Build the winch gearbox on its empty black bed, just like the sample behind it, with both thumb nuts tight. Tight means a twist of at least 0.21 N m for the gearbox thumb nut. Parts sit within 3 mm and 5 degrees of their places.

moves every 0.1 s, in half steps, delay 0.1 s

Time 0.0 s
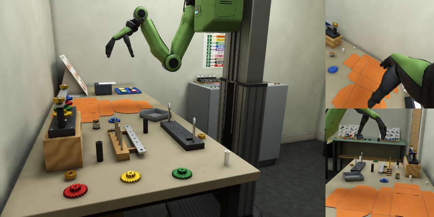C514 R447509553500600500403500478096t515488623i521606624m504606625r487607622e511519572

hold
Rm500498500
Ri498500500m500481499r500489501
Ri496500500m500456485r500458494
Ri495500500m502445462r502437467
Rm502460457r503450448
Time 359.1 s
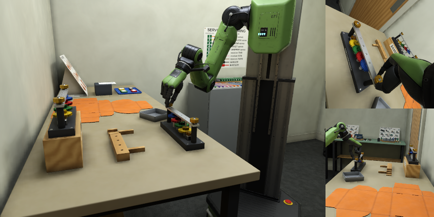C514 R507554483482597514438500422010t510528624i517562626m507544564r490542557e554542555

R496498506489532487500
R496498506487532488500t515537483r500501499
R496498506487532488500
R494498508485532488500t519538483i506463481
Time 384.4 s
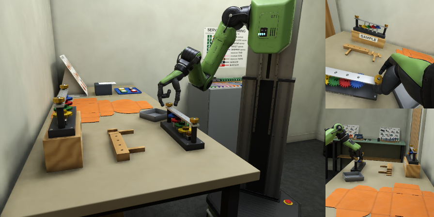C514 R506554484504595470401500487022t516521624i515573625m507543573r490540566e552542564

hold
hold
R502500499505494502500
R501498497518482504500
R502498493528470507500
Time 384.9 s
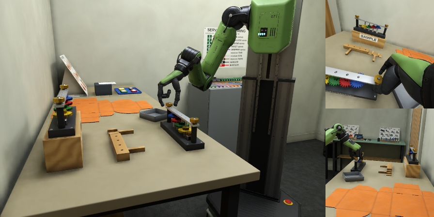C514 R506554484504596471401500485022t515521624i515573625m507543574r490540566e552542564

R501498491533460510500
R502498493534454512500
R502498495532450514500
R504500494529446517500
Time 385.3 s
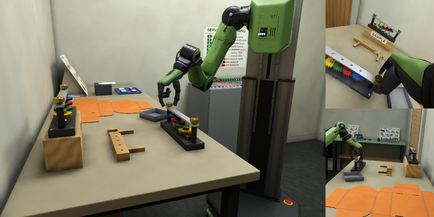C514 R506554484502600494409500459022t515521624i515573625m507543574r490540566e551541557

R504500494526444521500
R505500496522452520500
R504500499512474511500
hold
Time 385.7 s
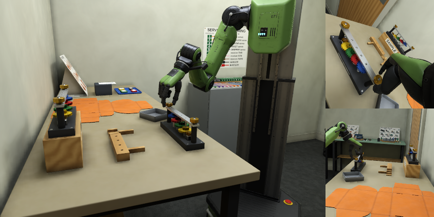C514 R506554483487598512430500428022t515521624i515573625m507543574r490540566e552542555

R502500499500500500500
hold
Rt500505500i500495500
R500500500500500500500
Ri500495500
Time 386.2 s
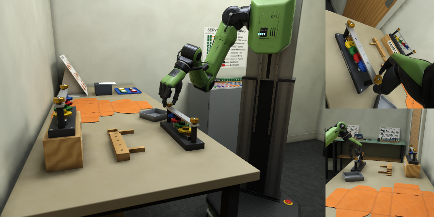C514 R507554483485598513433500426020t515522624i515572625m507543574r490540566e553542555

Rt500504500i500495500
Rt499504500i500495500
Rt500499500i501495500
Rt501512497i502487496m500500499r500500499
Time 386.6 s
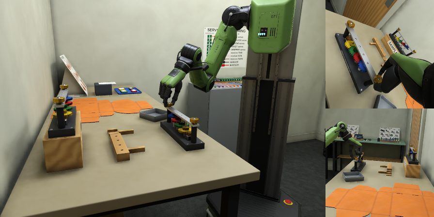C514 R507554483485598513433500426013t515526625i515566626m507543574r490540566e553542555

Rt503529489i505472488m500500497r500500497
Rt505542480i508461478
Rt504542479m500500497r500500497
Ri508461478m500500497r500500497
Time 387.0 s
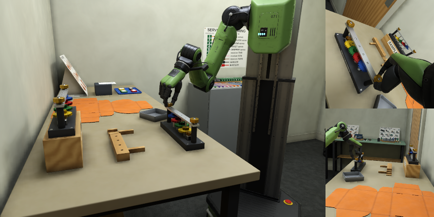C514 R506554483485598513433500426010t517529624i515564625m507543571r490540563e553542555

Rm500500497
Rm500500497r500500497
hold
Rt503540480m500500497r500501497
